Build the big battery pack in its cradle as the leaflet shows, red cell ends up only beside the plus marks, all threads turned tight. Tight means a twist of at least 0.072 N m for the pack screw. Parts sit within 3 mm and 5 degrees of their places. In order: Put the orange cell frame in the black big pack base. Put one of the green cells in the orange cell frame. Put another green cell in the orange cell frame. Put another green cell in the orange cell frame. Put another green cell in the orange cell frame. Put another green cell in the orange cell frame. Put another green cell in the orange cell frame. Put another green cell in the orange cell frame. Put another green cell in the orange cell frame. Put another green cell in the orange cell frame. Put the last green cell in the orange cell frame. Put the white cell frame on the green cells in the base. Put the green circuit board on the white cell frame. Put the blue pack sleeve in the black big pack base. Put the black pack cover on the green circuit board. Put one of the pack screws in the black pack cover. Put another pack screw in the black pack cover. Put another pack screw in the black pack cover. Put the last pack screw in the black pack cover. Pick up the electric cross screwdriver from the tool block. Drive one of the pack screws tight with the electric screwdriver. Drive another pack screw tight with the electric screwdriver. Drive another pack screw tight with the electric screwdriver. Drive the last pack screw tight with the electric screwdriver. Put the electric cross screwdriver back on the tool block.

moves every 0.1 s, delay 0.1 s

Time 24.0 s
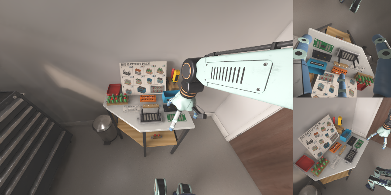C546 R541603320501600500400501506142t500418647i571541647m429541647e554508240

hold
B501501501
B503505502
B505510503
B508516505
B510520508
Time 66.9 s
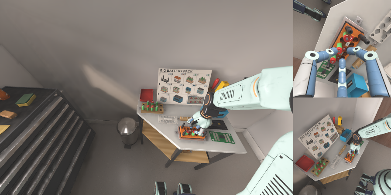C546 R574640324500600500506500600026t500479646i518511647m482510646e559516265

R463493531
R461498532
R461499533
R461500533
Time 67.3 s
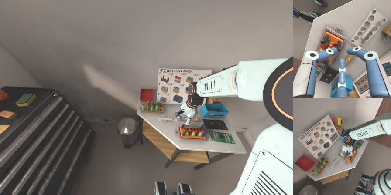C546 R558638338501600499506501600026t500479646i519511647m482510646e555519272

R460500533
R460500532
R460500532
R461500532
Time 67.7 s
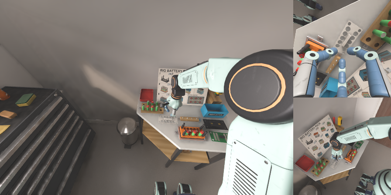C546 R540638353501600499506501600026t500479646i519511647m482510646e549526282

R461500533
R461500533
R461503532
R465511528
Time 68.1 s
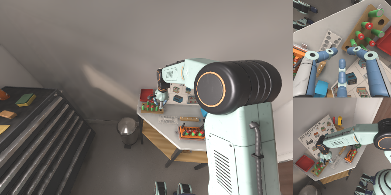C546 R523638367501600499506501600026t500479646i519511647m482510646e541536293

R471519524
R483526515
R493529506
R499524501
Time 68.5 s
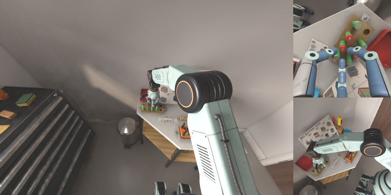C546 R514649375501600499506501600026t500479646i519511647m482510646e536546300

R500517499
R500509499
R501503500
hold
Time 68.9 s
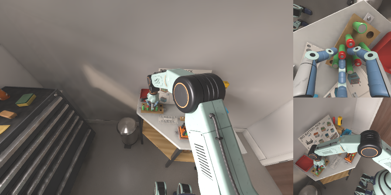C546 R514653375500600500506500600026t500479646i519511647m482510646e535548302

R500500500t500504500i496497500m504498500
hold
Rt500504500i496497500m504498500
Rt500504500i495497500m504497500
